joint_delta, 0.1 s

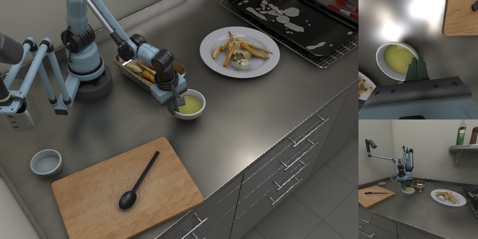R joints 30 14 136 7 88 -160, 310 -149 62, 10 9 -99, -76 -64 -13, 4. Camera 404 -938 942, -6 65 -76, 100 8 -1

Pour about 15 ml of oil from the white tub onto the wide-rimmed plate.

R454460434499494545496
